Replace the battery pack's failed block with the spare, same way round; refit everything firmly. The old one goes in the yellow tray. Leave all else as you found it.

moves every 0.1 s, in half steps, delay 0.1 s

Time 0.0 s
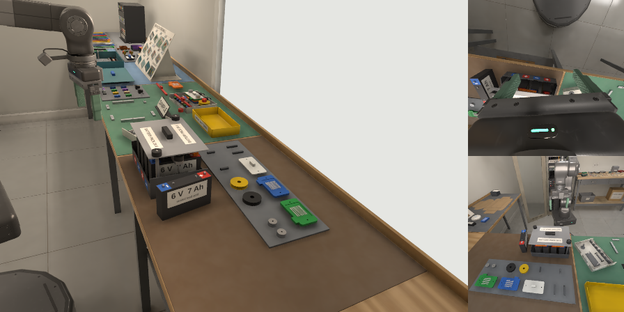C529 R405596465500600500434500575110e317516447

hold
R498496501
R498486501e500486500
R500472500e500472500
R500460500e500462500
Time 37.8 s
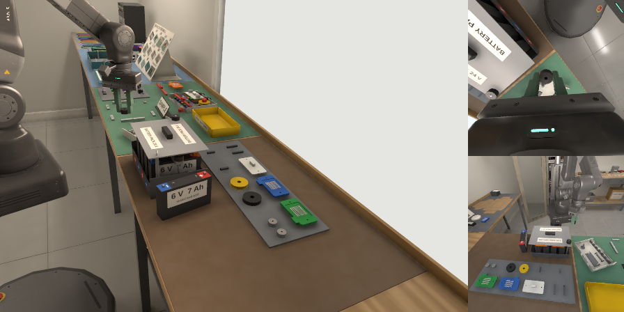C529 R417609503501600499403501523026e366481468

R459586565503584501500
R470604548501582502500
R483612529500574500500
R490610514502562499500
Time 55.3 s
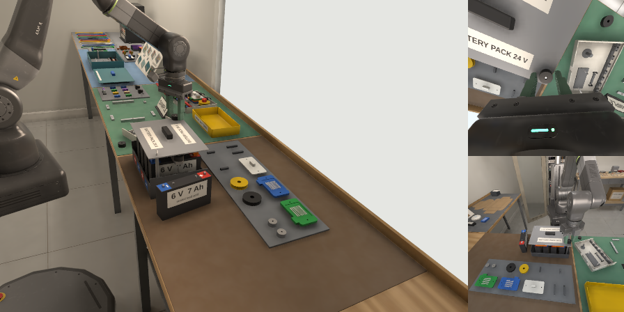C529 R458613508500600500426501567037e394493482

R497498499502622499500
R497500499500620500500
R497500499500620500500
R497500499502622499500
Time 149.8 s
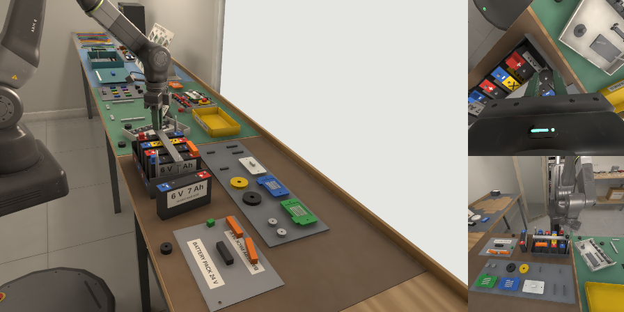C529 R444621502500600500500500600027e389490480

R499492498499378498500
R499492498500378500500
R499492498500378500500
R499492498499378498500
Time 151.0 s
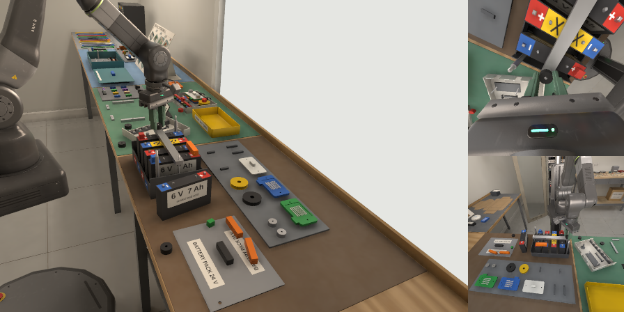C529 R444620502500600500456500410027e389490480

R499492498500378500500
R499492498500386500500
R499492498502428499500
hold
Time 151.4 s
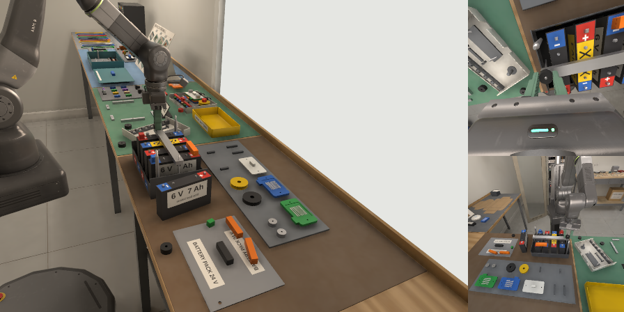C529 R444620502500600500537500407027e389490480

R499492498500496500500
hold
hold
R499492498500500500510
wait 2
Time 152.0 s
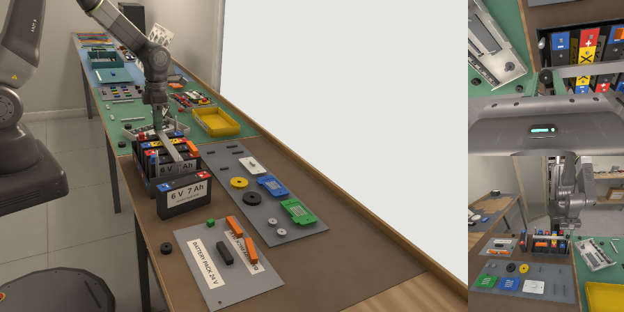C529 R444620502500600500542500409026e389490480

hold
hold
hold
R497502499500510500500
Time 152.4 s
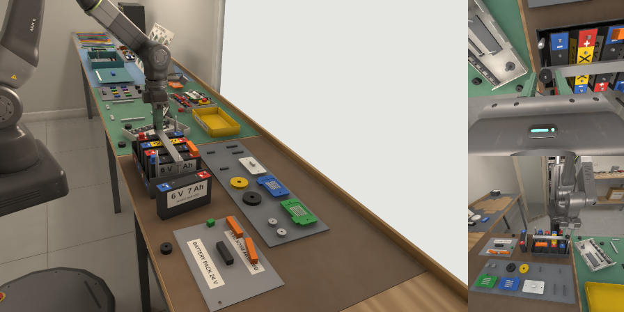C529 R445619501500600500542500409036e389490480

R497502499500550500500
R497500499500594500500
R497500499500618500500
R497500499500622500500
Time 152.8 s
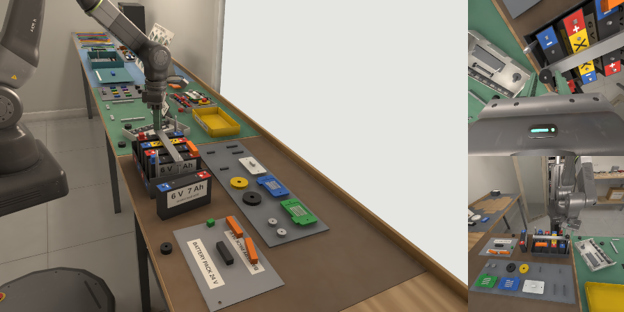C529 R444620501500600500497500400037e389490480

R497500499500622500500
R498498501500622500500
R498498501500622500500
R497498499500620500500
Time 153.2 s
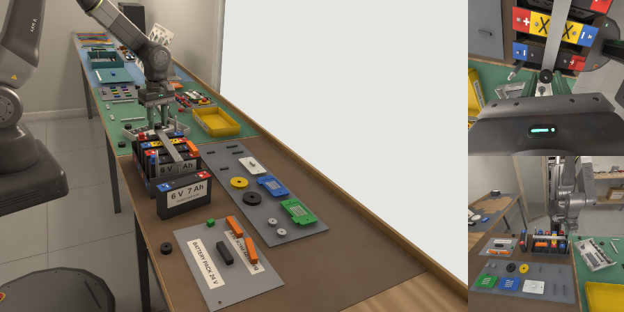C529 R444620502500600500419500441037e389490480

R497500499500620500500
R497500499500622500500
R499500498500622500500
R499498498500622500500
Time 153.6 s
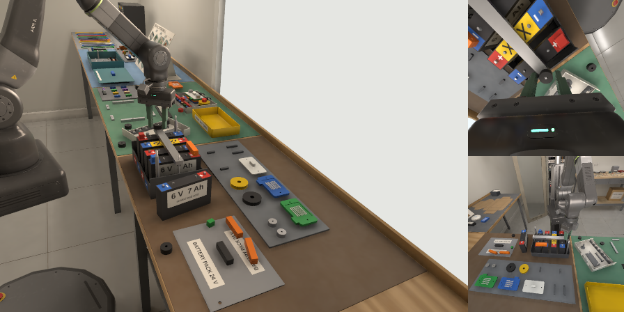C529 R444620502500600500403500526037e389490480

R498498501500622500500
R498498501500622500500
R497500499500620500500
R499500498500620500500
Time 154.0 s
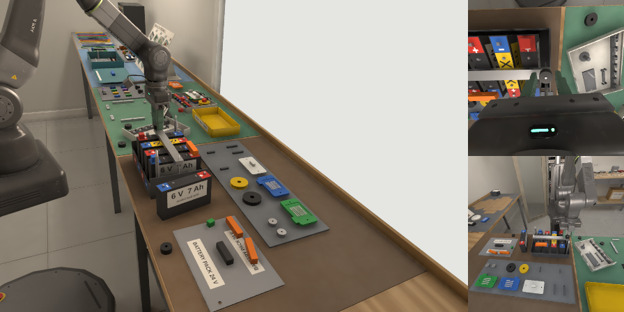C529 R444620502500600500460500592037e389490480

R499500498500622500500
R497498499500622500500
R497498499502622499500
R497498499502622499500
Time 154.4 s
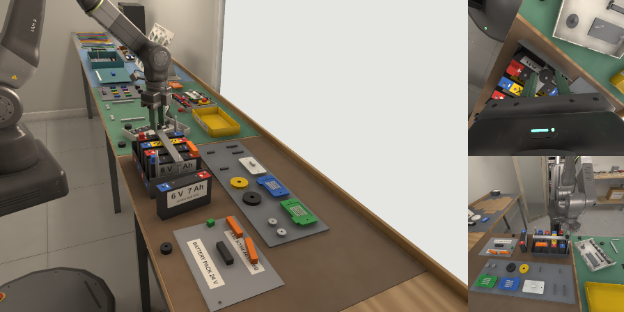C529 R444620501500600500547500588037e389490480

R497500499500622500500
R498500501500622500500
R500500500500620500500
R499498498500612500463
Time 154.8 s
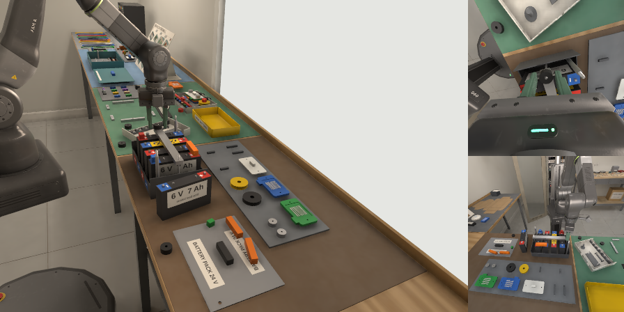C529 R444620502500600500598500518037e389490480

R497498499500572500500
hold
R497500499500504500500
R499500498500492500500
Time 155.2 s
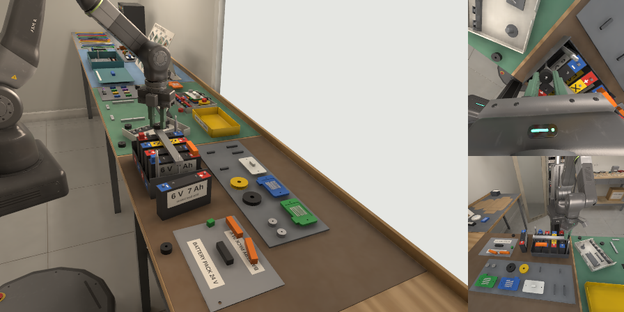C529 R444620501500600500597500476026e389490480

R499498498500450500500
R499496498500406500500
R500496500500384500500
R497494499500378500500
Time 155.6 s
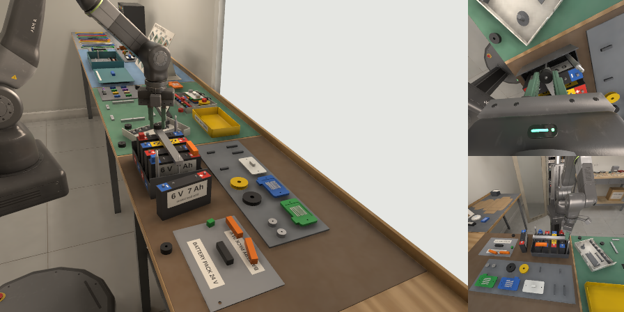C529 R444620501500600500598500521026e389490480

R497494499500378500500
R497494499500378500500
R497494499500378500500
R497494499500378500500
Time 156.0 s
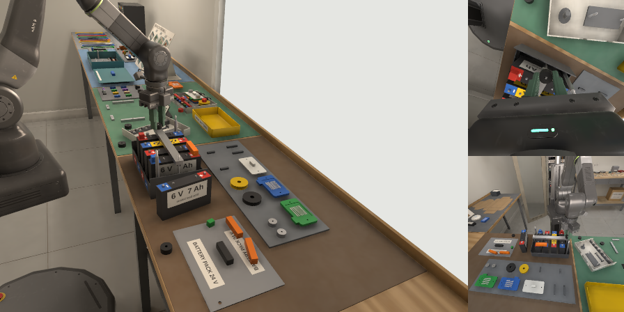C529 R444620502500600500544500590026e389490480

R497494499500378500500
R497494499500378500500
R497494499500378500500
R497494499500378500500
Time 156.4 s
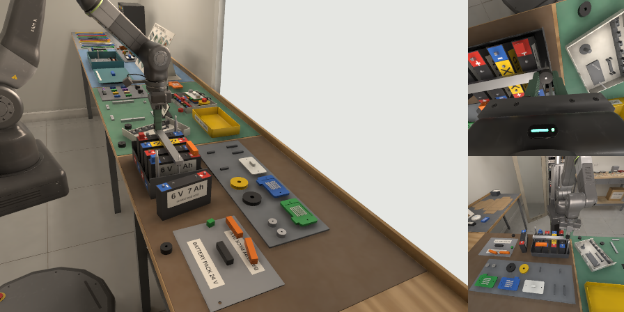C529 R444620502500600500457500590026e389490480

R497494499500380500500
R499494498500380500500
R499494498500378500500
R499494498500378500500
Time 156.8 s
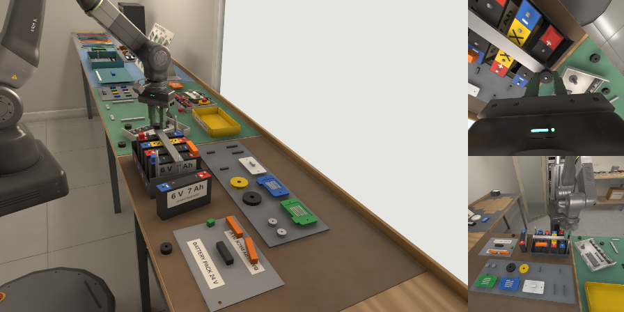C529 R444620502500600500403500523026e389490480

R499494498500378500500
R499494498500378500500
R499494498500378500500
R499494498500378500500
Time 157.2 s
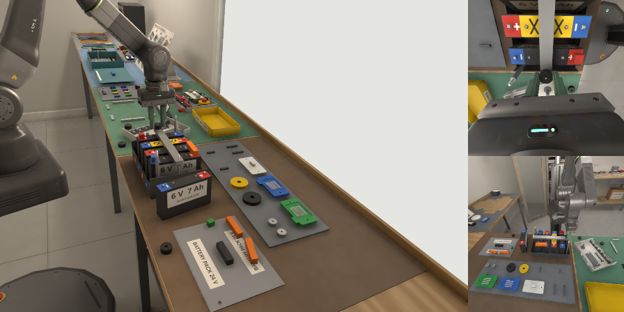C529 R444620502500600500422500438026e389490480

R499494498500378500500
R499494498500378500500
R499494498500378500500
R499494498500386500500
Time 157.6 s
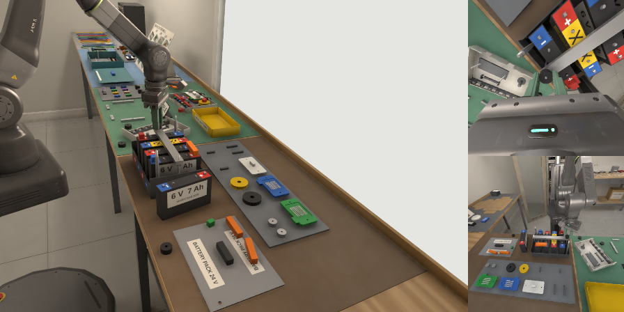C529 R444620502500600500500500400026e389490480

R499494498500428500500
hold
hold
R499494498500500500500
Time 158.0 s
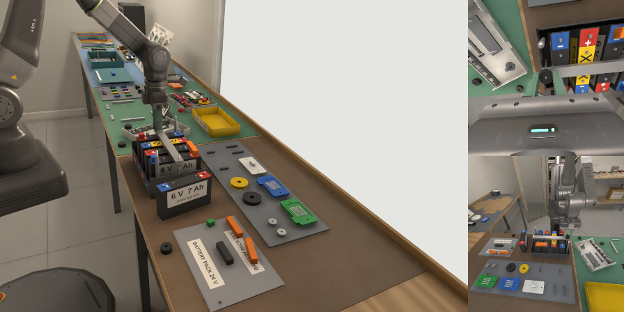C529 R444620502500600500542500409026e389490480

hold
R499494498500500500511
hold
hold
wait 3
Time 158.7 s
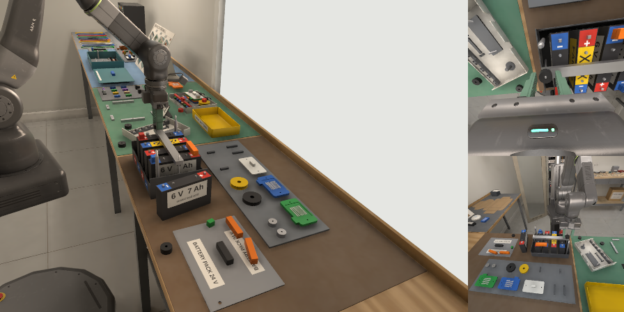C529 R444619501500600500542500409037e389490480

R498500501500510500500
R497500499500550500500
R497500499500594500500
R497500499500616500500
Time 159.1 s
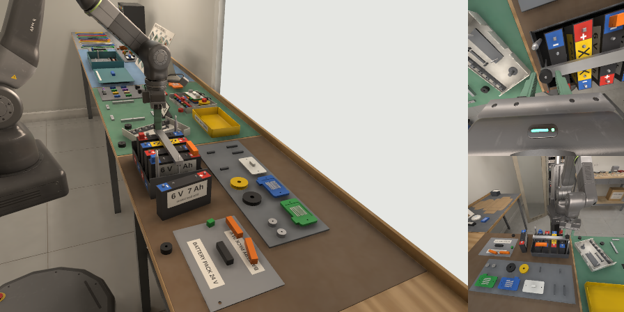C529 R444619501500600500518500402037e389490480

R497500499500622500500
R497500499500622500500
R497498499500622500500
R500498500500622500500
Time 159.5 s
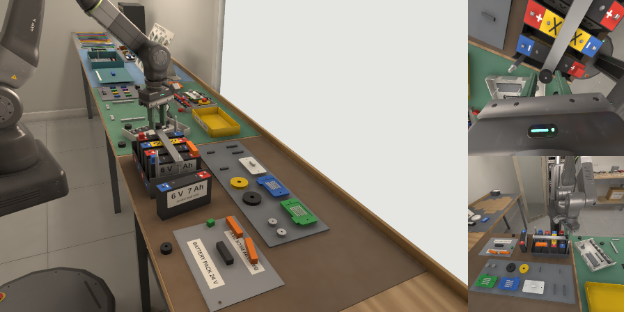C529 R444620501500600500435500424037e389490480

R500498500500622500500
R497500499500622500500
R497500499500620500500
R497500499500620500500
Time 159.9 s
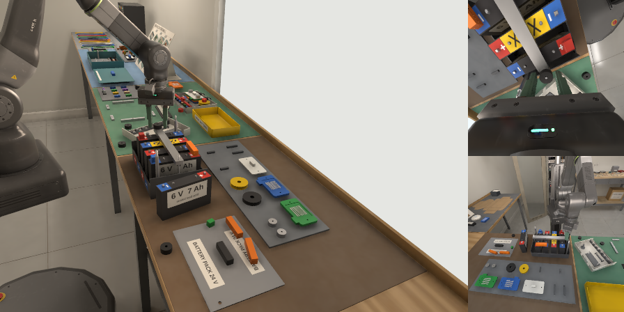C529 R444620501500600500400500504037e389490480

R499498498500622500500
R497498499500622500500
R498498501500622500500
R498500501500622500500
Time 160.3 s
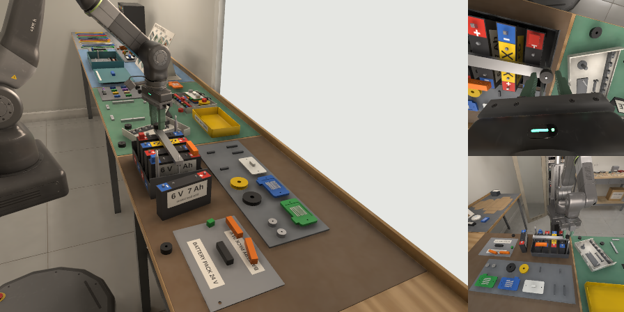C529 R444620501500600500441500580037e389490480

R499500498502622499500
R499500498502620499500
R497498499500620500500
R497500499500622500500
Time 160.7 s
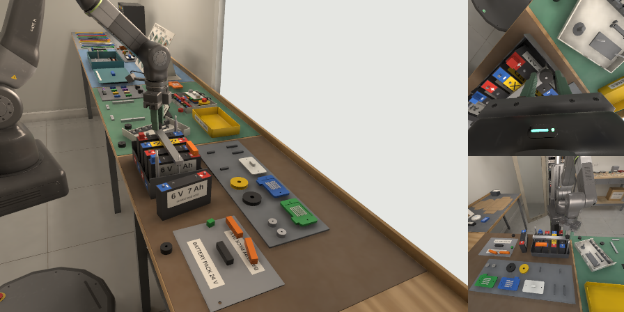C529 R444620501500600500526500597037e389490480

R497500499500622500500
R497500499500622500500
R500498500500622500500
R500498500502622499500
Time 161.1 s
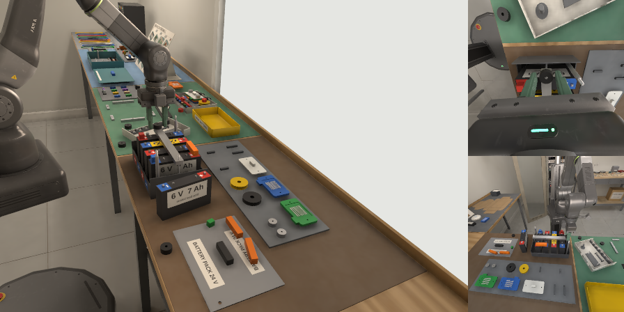C529 R444620501500600500592500540037e389490480

R497498499502612499463
R497500499500572500500
hold
hold
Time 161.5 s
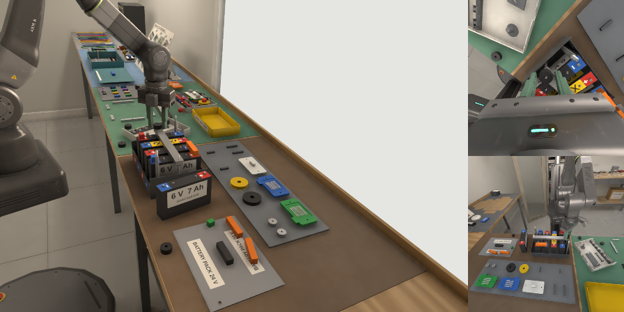C529 R444620501500600500597500476037e389490480

R497498499
hold
R499498498500492500500
R499496498500450500500
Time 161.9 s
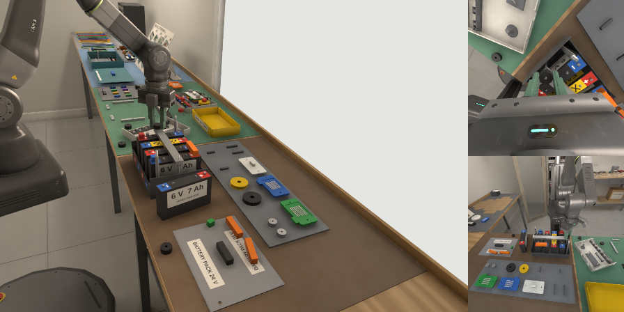C529 R444620502500600500597500476026e389490480

R499494498499406498500
R499494498500384500500
R499492498500378500500
R499492498500378500500
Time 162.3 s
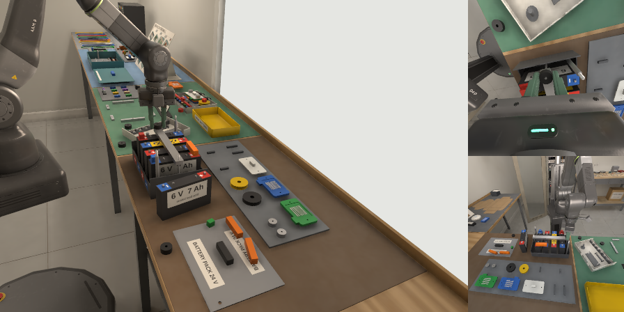C529 R444620502500600500590500543026e389490480

R499492498500378500500
R499492498500378500500
R499492498500378500500
R499492498500378500500
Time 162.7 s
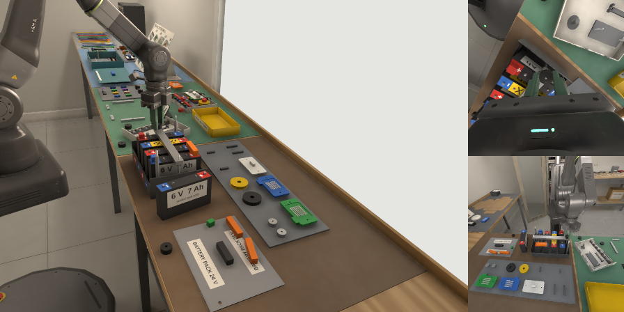C529 R444620502500600500523500597026e389490480

R499492498500378500500
R499492498500378500500
R499492498500378500500
R499492498500378500500
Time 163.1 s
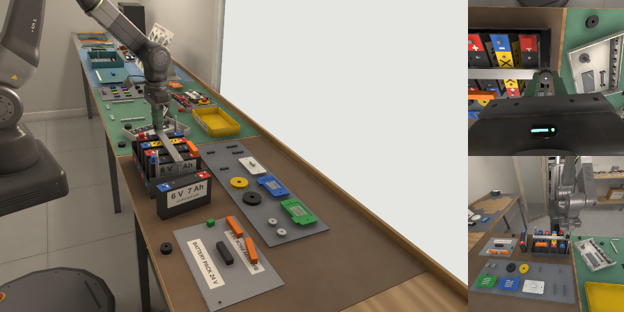C529 R444620502500600500438500578026e389490480

R499492498500378500500
R499492498500378500500
R499492498500380500500
R499492498500380500500
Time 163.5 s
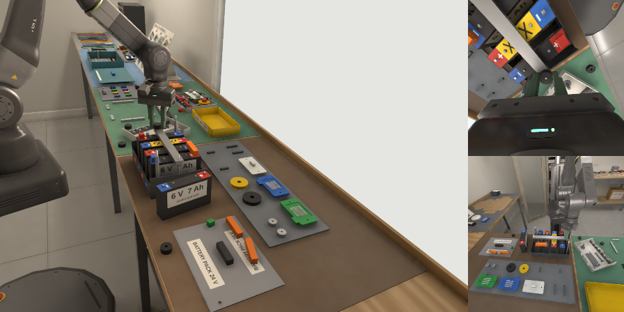C529 R444620502500600500400500500026e389490480

R499492498500378500500
R499492498500378500500
R499492498500378500500
R497492499500378500500
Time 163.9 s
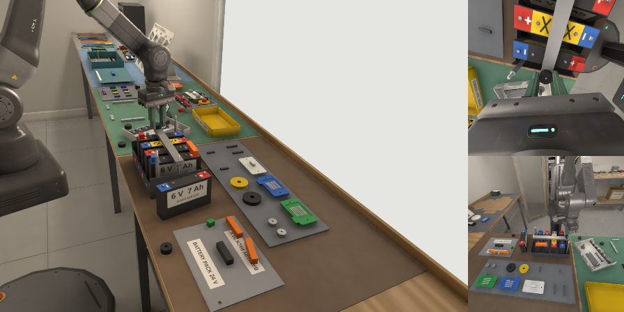C529 R444620502500600500437500422026e389490480

R497492499500378500500
R497492499500378500500
R499492498500386500500
R499492498500428500500
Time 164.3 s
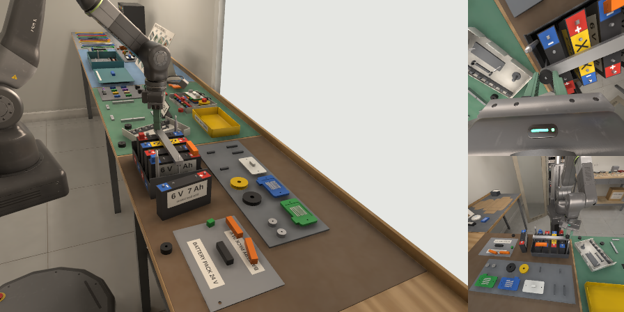C529 R444620502500600500521500402026e389490480

hold
R499492498499496498500
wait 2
R497492499500500500510
hold
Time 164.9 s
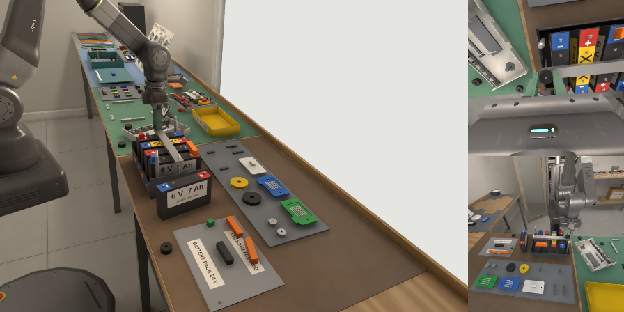C529 R444620502500600500542500409026e389490480

hold
hold
R497498499500508500500
R499502498500550500500
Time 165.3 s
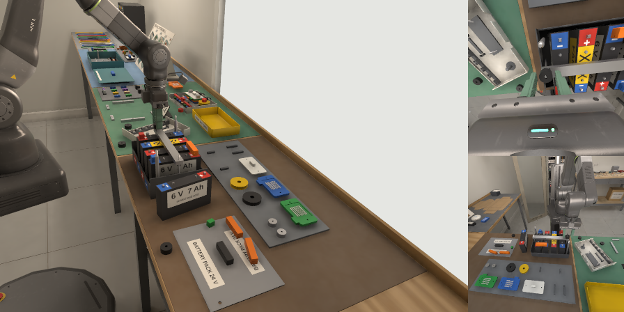C529 R444619501500600500541500409036e388490480

R499502498500596500500
R497500499500616500500
R497498499500620500500
R497500499500622500500
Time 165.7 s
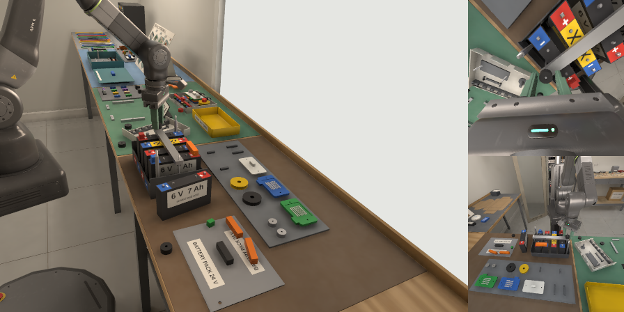C529 R444619501500600500475500403036e389490480

R497500499500622500500
R498500501500622500500
R498498501500622500500
R499498498500622500500
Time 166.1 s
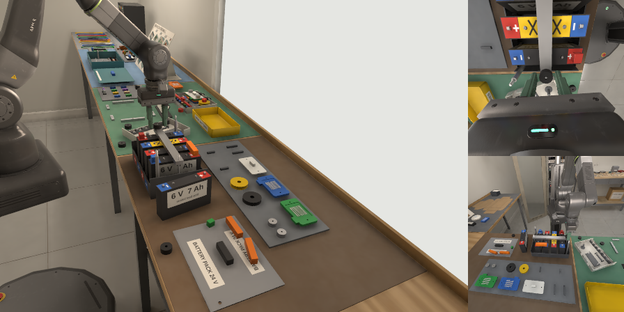C529 R444619502500600500408500460036e389490480

R499498498500622500500
R497500499502620499500
R497500499502620499500
R497500499500622500500
